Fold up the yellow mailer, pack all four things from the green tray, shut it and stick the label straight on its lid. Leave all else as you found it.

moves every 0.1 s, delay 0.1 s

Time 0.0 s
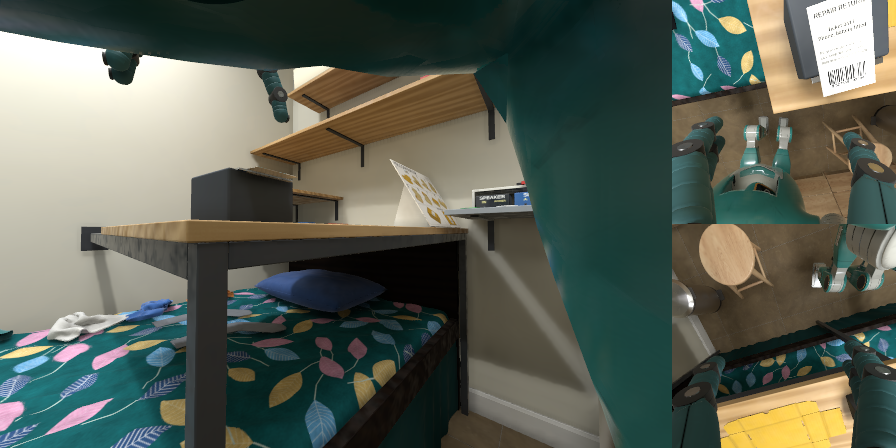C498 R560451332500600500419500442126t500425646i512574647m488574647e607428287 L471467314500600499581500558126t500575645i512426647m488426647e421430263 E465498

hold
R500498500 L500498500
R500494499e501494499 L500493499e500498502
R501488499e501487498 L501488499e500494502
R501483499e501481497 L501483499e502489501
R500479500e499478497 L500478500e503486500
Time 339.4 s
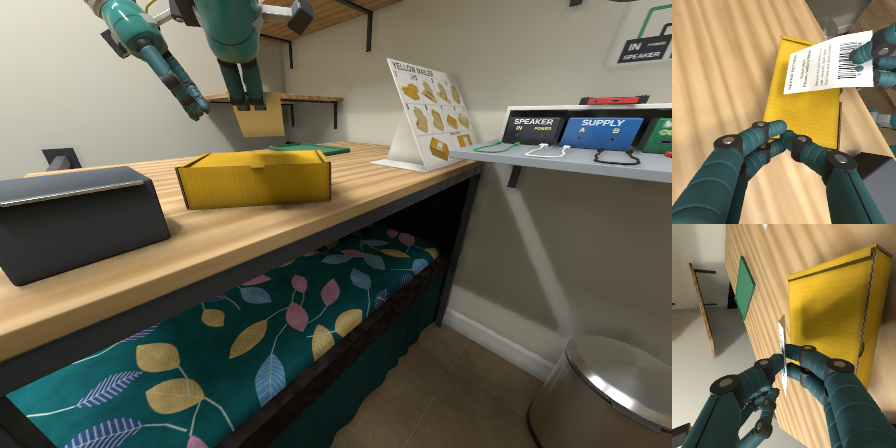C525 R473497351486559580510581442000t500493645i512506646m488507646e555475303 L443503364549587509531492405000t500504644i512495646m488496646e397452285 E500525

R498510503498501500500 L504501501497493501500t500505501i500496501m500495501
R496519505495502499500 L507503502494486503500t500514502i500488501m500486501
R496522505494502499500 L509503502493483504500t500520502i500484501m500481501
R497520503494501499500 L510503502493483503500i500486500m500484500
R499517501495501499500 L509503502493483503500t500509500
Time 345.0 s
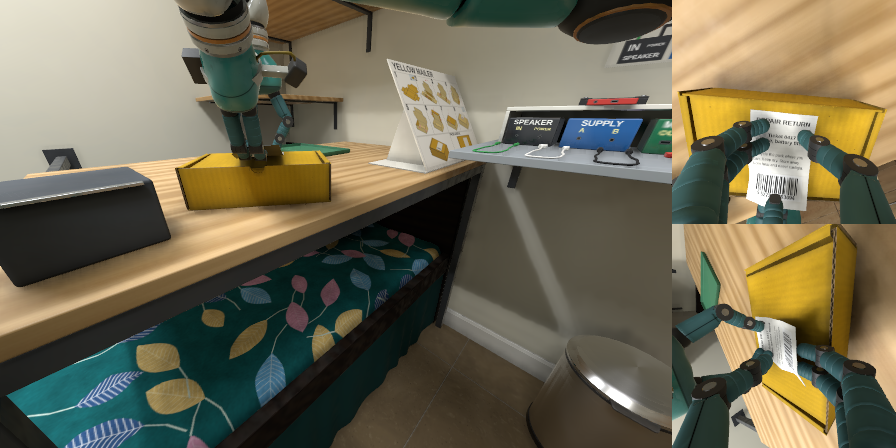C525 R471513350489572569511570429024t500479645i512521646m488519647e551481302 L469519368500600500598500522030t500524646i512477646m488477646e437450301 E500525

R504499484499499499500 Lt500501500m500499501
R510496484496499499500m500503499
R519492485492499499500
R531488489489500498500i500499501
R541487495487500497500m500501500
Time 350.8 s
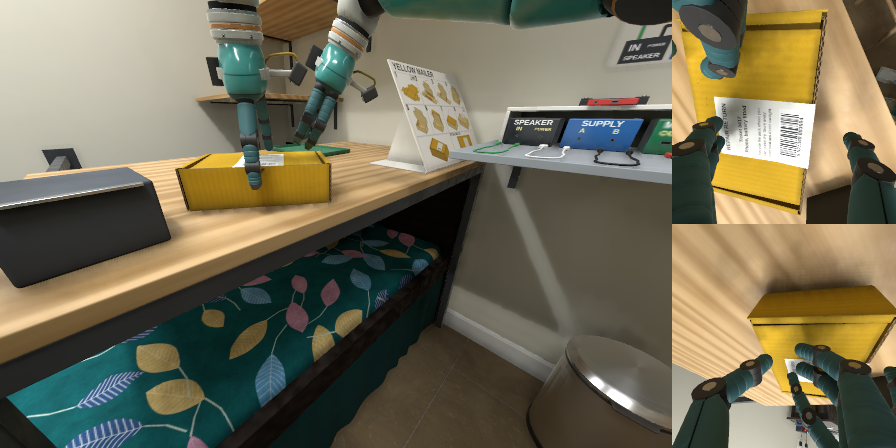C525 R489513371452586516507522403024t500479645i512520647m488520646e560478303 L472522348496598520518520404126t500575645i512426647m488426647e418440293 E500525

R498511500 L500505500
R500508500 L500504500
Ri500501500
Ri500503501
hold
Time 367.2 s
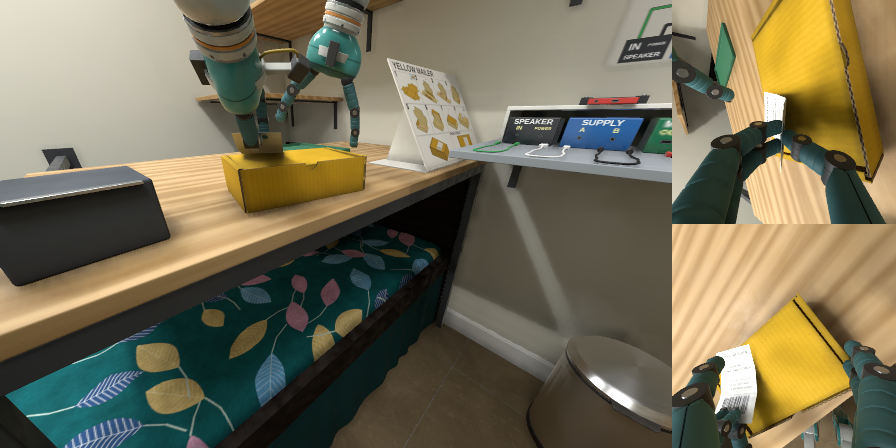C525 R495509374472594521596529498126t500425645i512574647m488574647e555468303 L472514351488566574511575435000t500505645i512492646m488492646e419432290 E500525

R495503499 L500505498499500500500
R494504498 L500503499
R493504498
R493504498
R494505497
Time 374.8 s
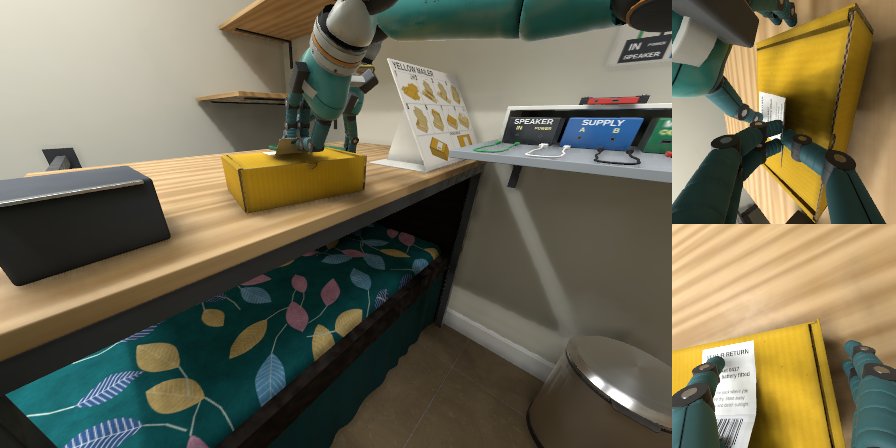C525 R495520380460586531586524544126t500425645i512574647m488574647e563479303 L489515355461567563535574443000t500505645i512493646m488492646e451437297 E500525

hold
hold
hold
R500504500
R500508501
R500509501 L501500500
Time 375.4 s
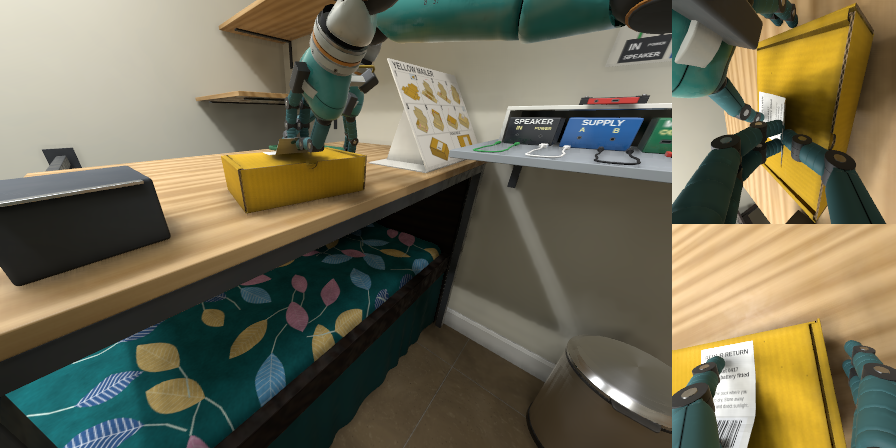C525 R495521380460586531586524544126t500425645i512574647m488574647e563479303 L489515355461567563535574443000t500505645i512493646m488492646e451437297 E500525

R500507500
R500508500500500500500
R500509500t500501501
L500500500
Rt500503502
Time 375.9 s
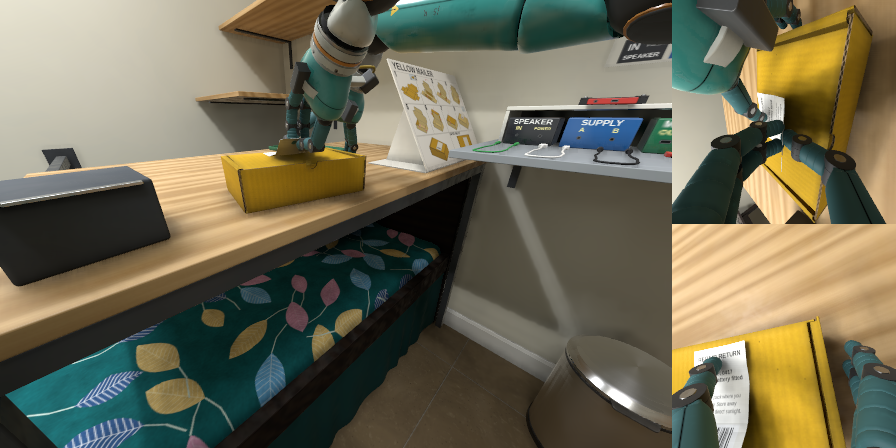C525 R495523381458585531586526544126t500422644i512574647m488574647e563481303 L489515355461567563535574443000t500505645i512492646m488493646e451437297 E500525

Rt500505503
hold
Rt500506503 Lt500491495i500509496m500507497
L499499501t500497499i500503499m500502499
Rt500506502 L499498502t500501500i500499500m500499500
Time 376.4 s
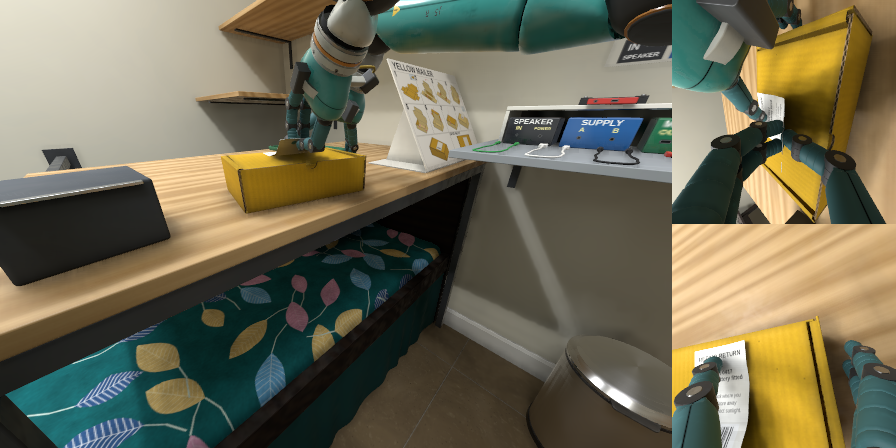C525 R495523381458585531586526544126t500423645i512574647m488574647e563481303 L489515355461567563535574443000t500505645i512492646m488493646e451437297 E500525

Rt500507502 L498497502t500502500i500498500m500498500
L498497502t500503500i500496500m500497500
L499498501t500504500i500495500m500495500
Rt500507503 Lt500516500i500488500m500487500
L500498500t500525499i500482500m500482500
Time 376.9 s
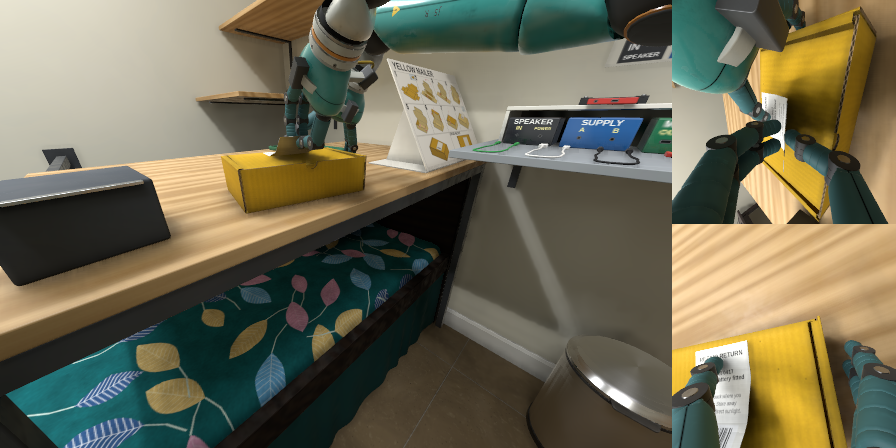C525 R495523381458585531586527544126t500424645i512574647m488574647e563481303 L488514356461567563535574443004t500510645i512488646m488488646e450436297 E500525

L500498500t500526499i500486501m500486501
Rt500508503 L501498499t500519498
L503498497t500512498i500497500
L504497496t500506499
Rt500509504 L504497496t500503500m500499500
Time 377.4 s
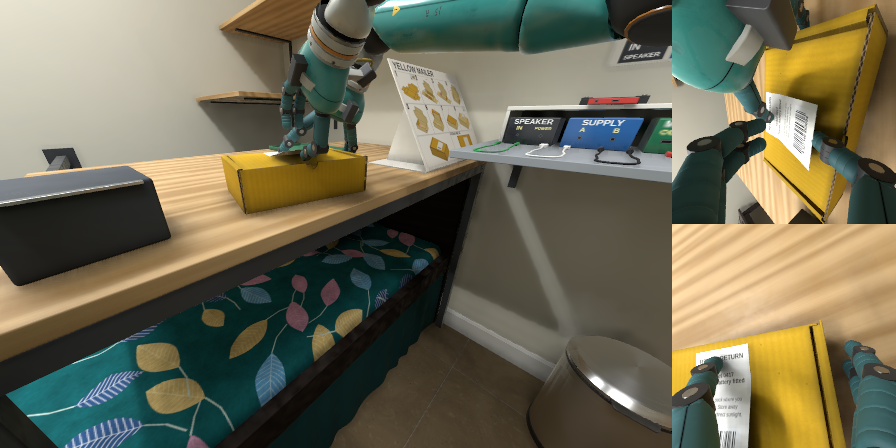C525 R494523381457585530585527545126t500423645i512574647m488574647e563481303 L488513356461566564535575444048t500538644i512473647m488473647e450436297 E500525

L504498497t500499500
Rt500510504 L503498497t500498500
L502499498t500494501
Lt500492501
Rt500510504
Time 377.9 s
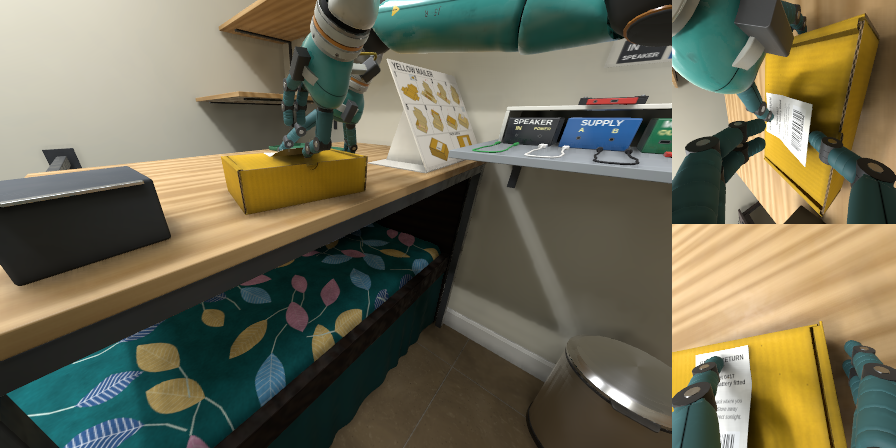C525 R494523381457585531585527545126t500424645i512574647m488574647e563481303 L489512355461567564535574443045t500535645i512472646m488472647e450435296 E500525

hold
Rt500510504
hold
Rt500511504 L499501502
hold
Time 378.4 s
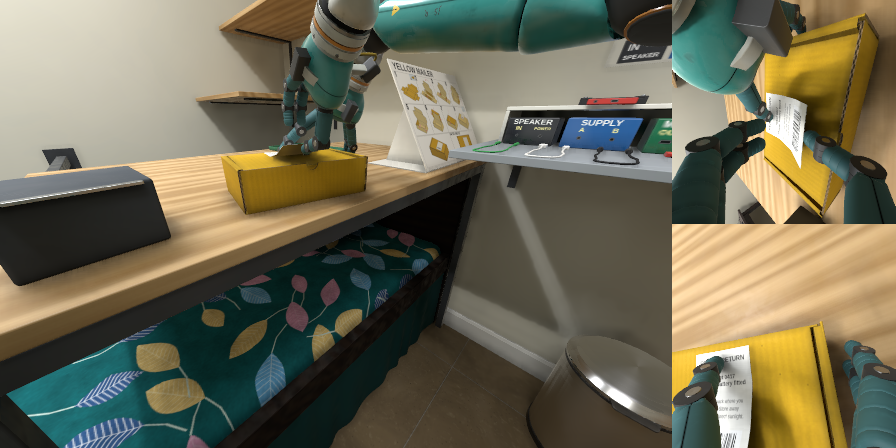C525 R494523381457585531585527545126t500424645i512574647m488574647e563481303 L489512355461567563535574443040t500530645i512472646m488472647e450435296 E500525

hold
hold
Rt500511503 L501501498
L503500495
L504499494
L505499494
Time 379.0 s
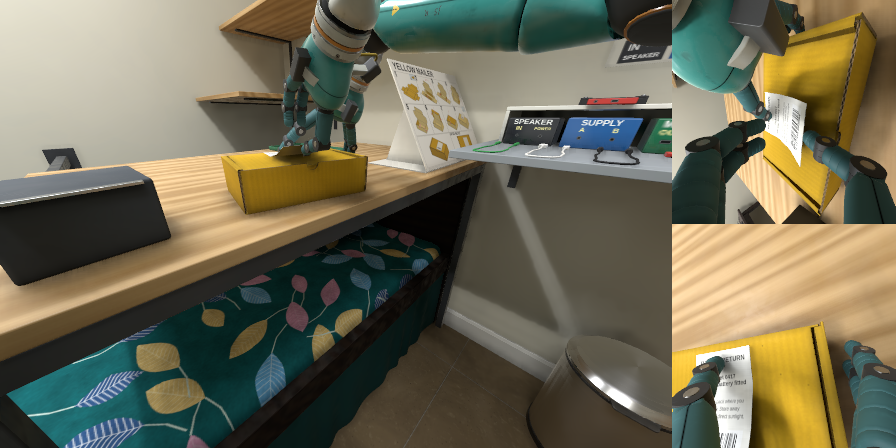C525 R494523380457585530585527545126t500425645i512574647m488574647e563481303 L489512354461567563535574443040t500530645i512472646m488472647e451435296 E500525

L506499493
L506499491
Rt500511504 L507498489
L508498488
L508498488
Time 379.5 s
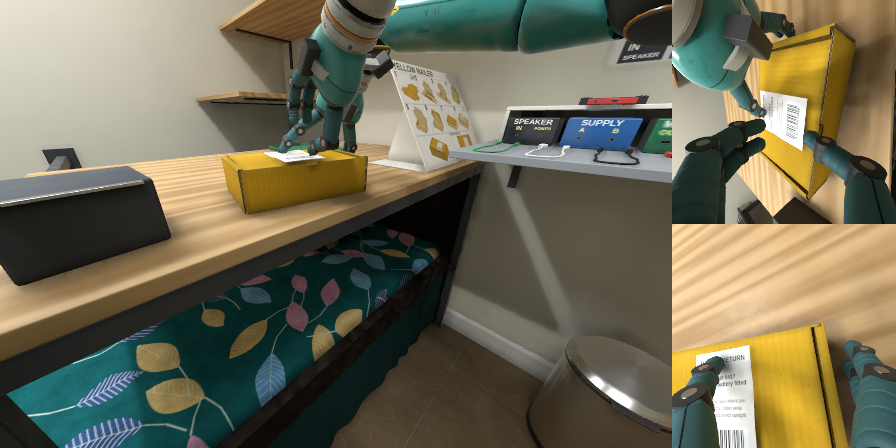C525 R494523380457585531585527545126t500425645i512574647m488574647e563481303 L493511349462567564535574443040t500530645i512472646m488472647e453433295 E500525

L507499489
L504499494
Rt500511505 L501500499
hold
hold
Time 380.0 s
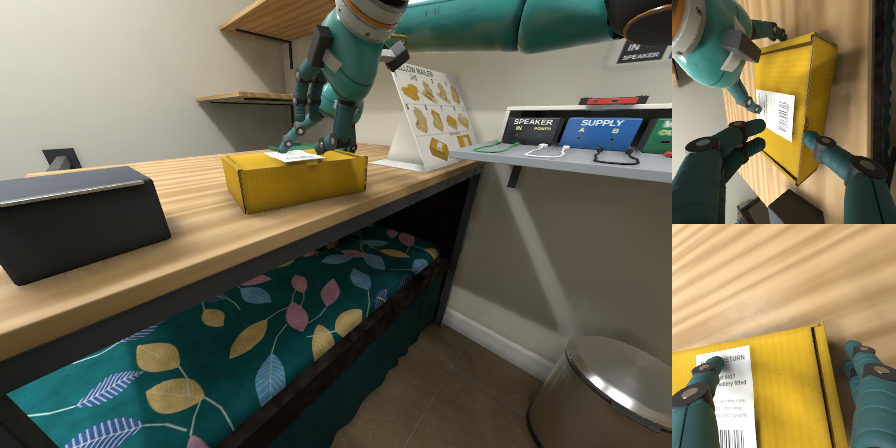C525 R494523381457585531585527545126t500425645i512574647m488574647e563481303 L495510344461567564535574443040t500530645i512472646m488472647e455432295 E500525

R501500501 L500502501t500504500i500495500m500495500
R503492502 L501504501499500500500t500513500i500487500m500487500
R509489504 L500503501498499499500t500521500i500479500m500479500
R516490504t500504501 L498502502497499498500t500525500i500474500m500474500
R521494503t500494497 L497502502496500498500t500525500i500472500m500474500
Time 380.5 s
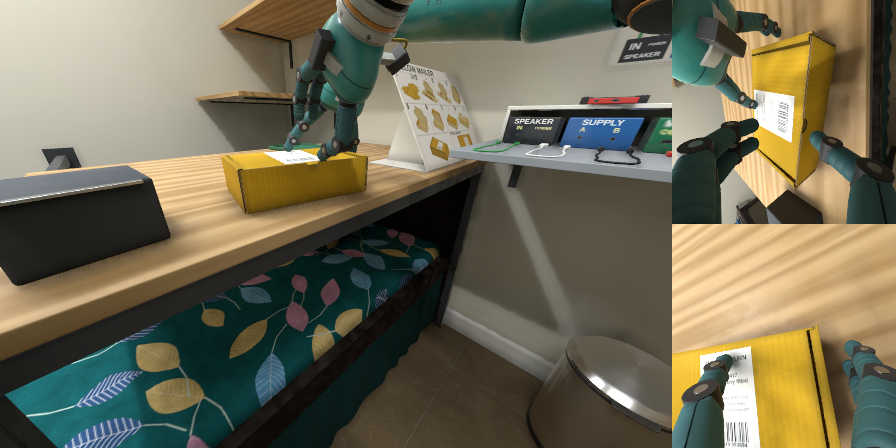C525 R496520381459586531586525544123t500434649i512574647m488574647e564479303 L496511344461568562536573442063t500541645i512461647m488461647e455433295 E500525

R524499504t500491496 L497502502496501497500t500524500i500477500m500477500
R526501505t500491497 L497502503495500497500t500516501
R527502505t500495498 L497501504495500497500i500490499m500489499
R524504504 L497501504494500496500t500505499
R519505503 L496500503494500496500i500497500
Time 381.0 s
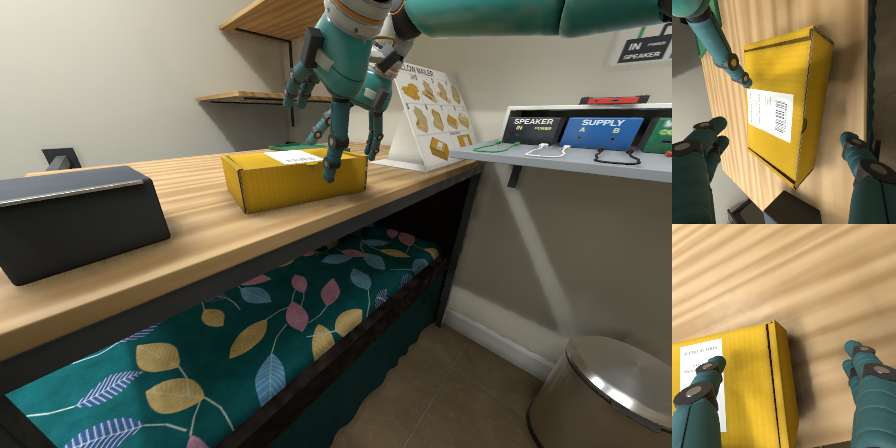C525 R510519383460586531586524544126t500425646i512574647m488574647e572479302 L494512345465575556540566436126t500573646i512429647m488429647e450433295 E500525

R511508502 L495500503493500496500t500502499
R503511501 L496500504493500496500
R500513500 L496501504493500495500
R500512500 L496502504493500495500
L495502504493500496500
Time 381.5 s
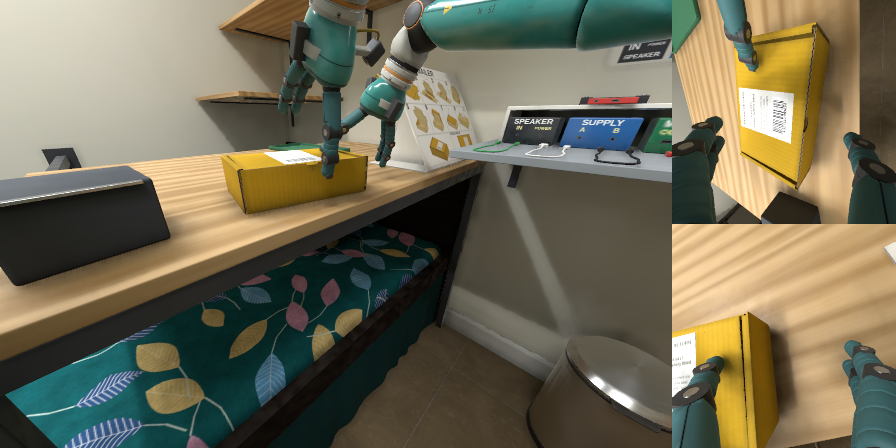C525 R515523384460586531586524544126t500424645i512574647m488574647e575481302 L492512347472584546545554429126t500575645i512426647m488425646e443435296 E500525

R499508499 L495502504492500496500e490502500
Rt500504502 L495502504492500495500
R499507499500500498500 L495502505493500495500
Rt500505502 L495503504493500496500
L496501504494500496500
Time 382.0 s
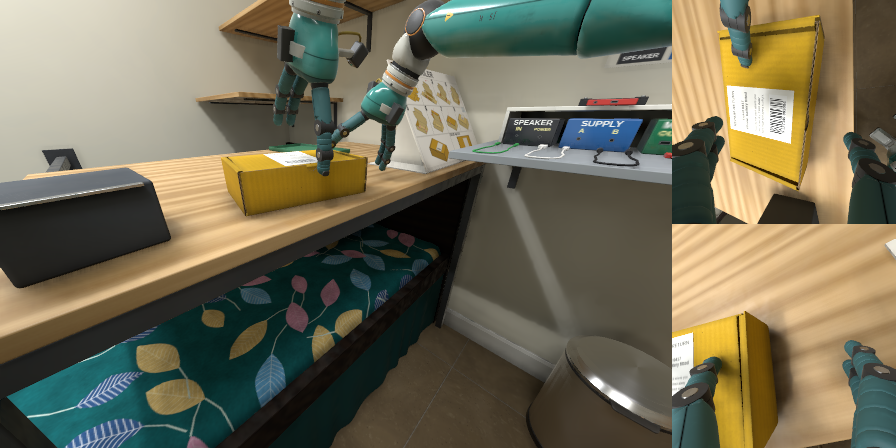C525 R515524385458585531586526544126t500422644i512574647m488574647e575482301 L490514349479592533549539422126t500575645i512426647m488425646e438438297 E500525

Rt500506503 L496502504494500496500
Rt500506503 L495502504494500497500
L496502504495500497500
Rt500507503 L496502504496500497500
L496504503497500498500
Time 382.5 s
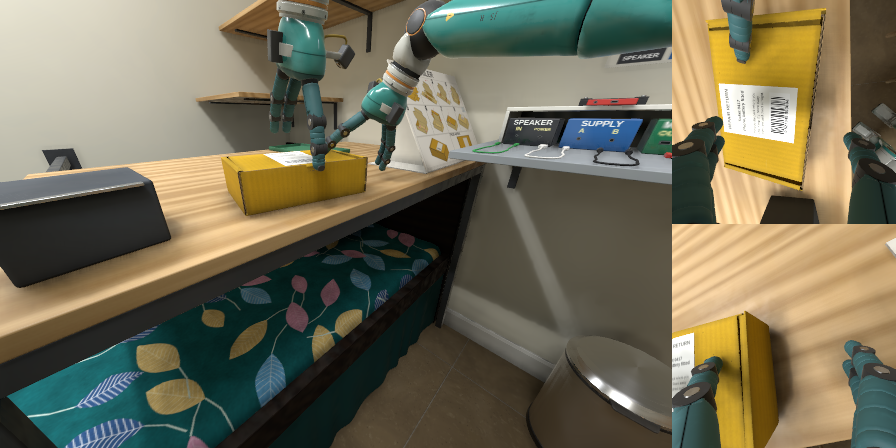C525 R515524385458585531586527544126t500423645i512574647m488574647e575482301 L488515350486596523551527418126t500575645i512426647m488425646e435441298 E500525

Rt500507503 L497505503497500498500
Rt500507503 L498506503
Rt500508503 L497506503499500499500
L497507503
L498507503
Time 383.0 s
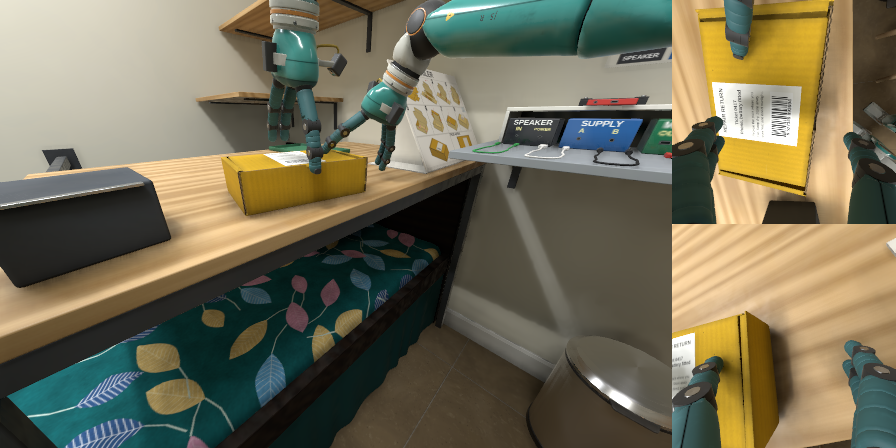C525 R515524385457585531586527544126t500424645i512574647m488574647e575482301 L486518352489598518552521417126t500575645i512426647m488425646e433444298 E500525

Rt500508503 L498507503
L499508503
L499508502
L500508501
L500508501
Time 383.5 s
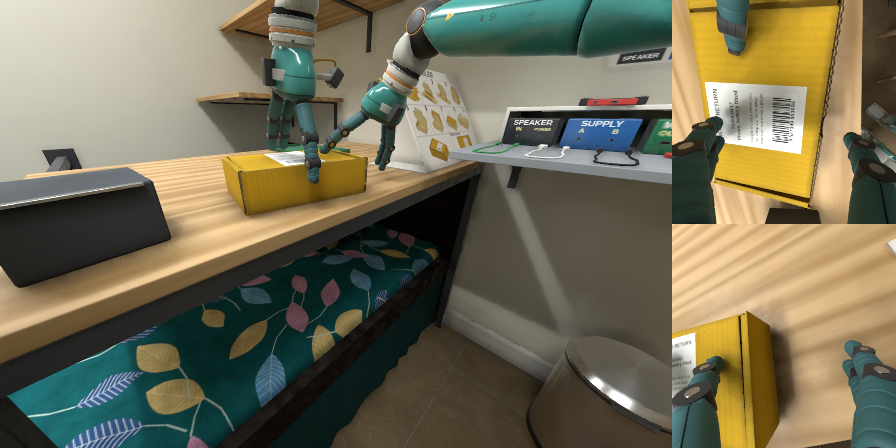C525 R515524384457585531586527544126t500424645i512574647m488574647e575482301 L485522353489598518552521417126t500575645i512426647m488425646e433446299 E500525

Rt500508503 L500508501
L499505501
Lm500501500
hold
L499502501499500500500i500501500
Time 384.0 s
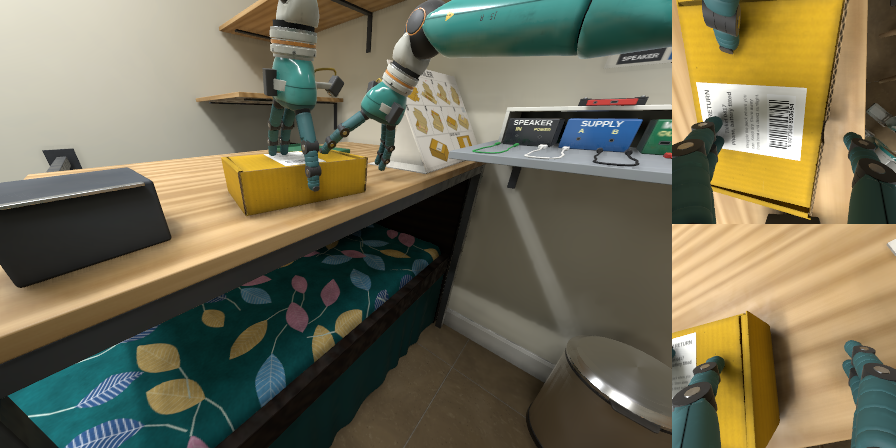C525 R515524385457585531586527544126t500425645i512574647m488574647e575482302 L485524353489598519552522417126t500575645i512425647m488425646e433447300 E500525

hold
L500502500m500502501
L500504500
Rt500508503 L499505501
L499505501i500502501
Lm500503502
hold
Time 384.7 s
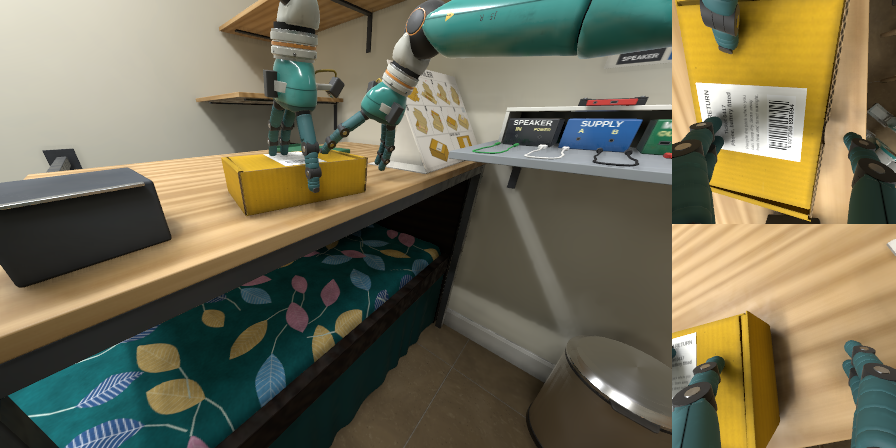C525 R515524385457585531586527544126t500425645i512574647m488574647e575482302 L485524353489597519552522417126t500575645i512425646m488425646e433447300 E500525

hold
L499500500i500503501
L499495500m500504501
L499491501i500503501m500504501
Rt500509503 L501489502i500500501m500502500
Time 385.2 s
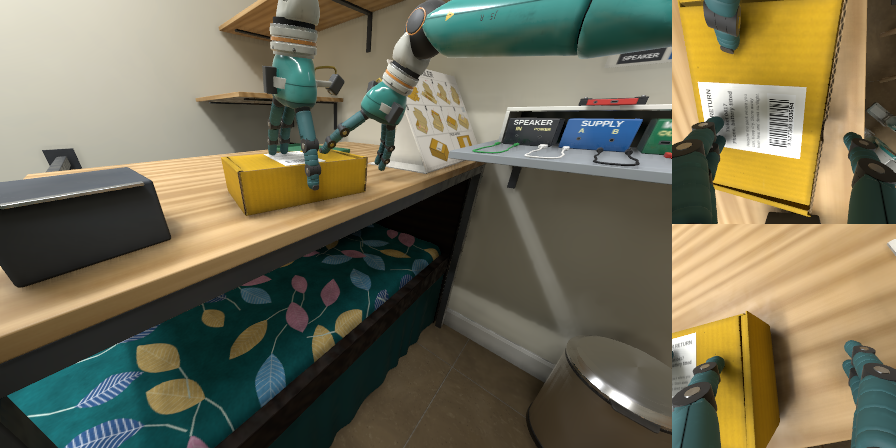C525 R515524384457585531586527544126t500425645i512574647m488574647e575482301 L485523353489598518552522417126t500575645i512427647m488428647e433447299 E500525

L511494507i500499500m500498499
L520500513
L515506510
L505509504
Rt500508503 L500511501m500499500
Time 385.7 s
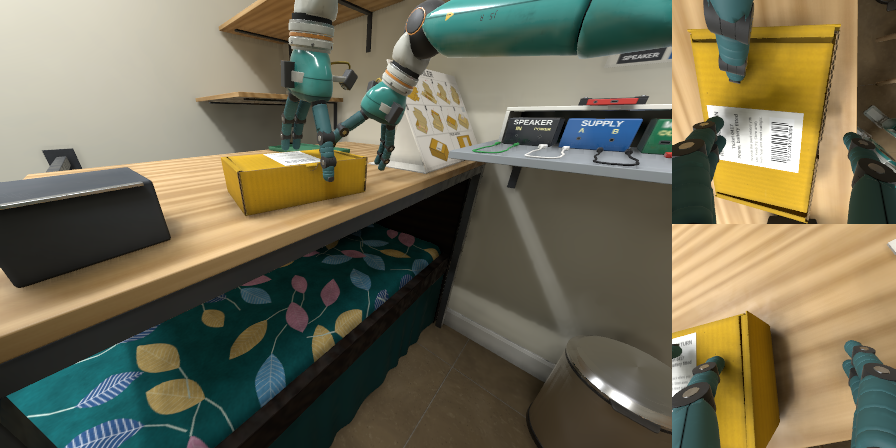C525 R514524384457585531586527544126t500425645i512574647m488574647e575482301 L491522356489598518552521417126t500575645i512427647m488427647e439448300 E500525

L499511500
L500507500
hold
hold
Lm500502501
